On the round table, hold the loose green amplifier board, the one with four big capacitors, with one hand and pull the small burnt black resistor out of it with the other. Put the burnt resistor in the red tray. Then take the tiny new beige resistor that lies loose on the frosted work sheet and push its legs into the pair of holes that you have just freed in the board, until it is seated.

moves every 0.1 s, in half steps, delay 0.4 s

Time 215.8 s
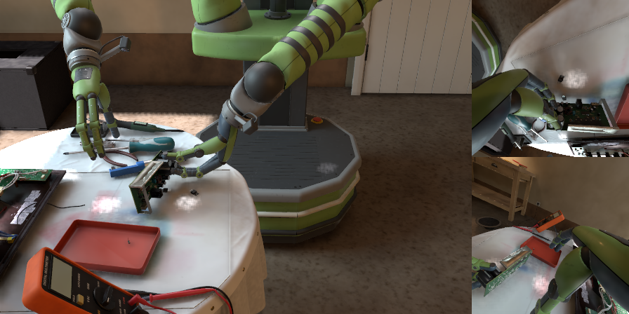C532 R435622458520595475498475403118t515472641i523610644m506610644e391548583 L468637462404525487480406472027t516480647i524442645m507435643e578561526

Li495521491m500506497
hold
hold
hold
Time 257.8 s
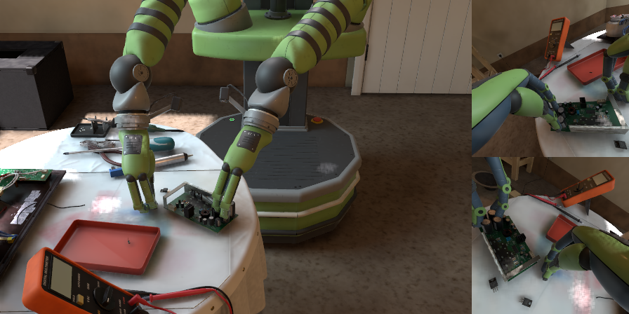C532 R456648443508599512493512401000t515535646i523545644m506546644e480539537 L494641431476597498527508596024t515480647i524444646m506439643e572557527

R498490511476502518500
R497496512480502517500t501509499
R498496511482502516500i499495498e379476522
R497494512480500517500e357490526
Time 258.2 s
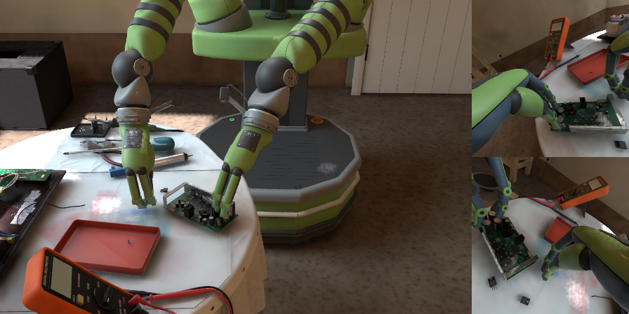C532 R456646443503600505492505400000t515535646i523545644m506546644e478532540 L494641431476597498527509596024t515480647i524444646m506439643e572557527

R497488510474500519500e365502525
R500484507470500520500 L498496504
R502484506469500518500t501506500i499496499m500497499 L496496508
R500488507469500518500 L491498512
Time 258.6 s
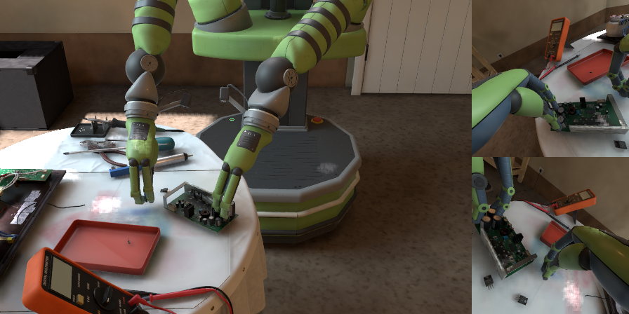C532 R455646445494600493491493401000t515536645i523545644m506546644e460526544 L494641431476597498527509596024t515480647i524444646m506439643e572557527

R500492510470502520500t501507500i498496498 L488496514
R500494510470502520500t501509499i498495497m500497498 L483496515
R500494510471502521500 L483496515
R497494510471500521500t501509499 L483496515
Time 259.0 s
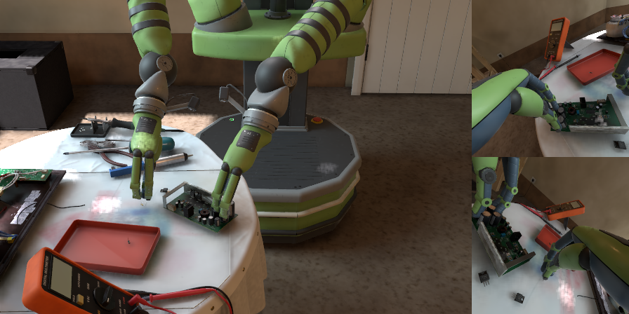C532 R453644445482596477493476403000t515536646i524545644m506545644e445527547 L494641431476597498527509596024t515480647i524444646m506439643e571557528

R500494510471500521500 L488498514
R500496510471500521500t501503500i499497499m500499500e515526484 L493500510
R500498510473502520500e552516476 L496504505
R499498508476502518500t500503499i500498499e581506472 L500506503
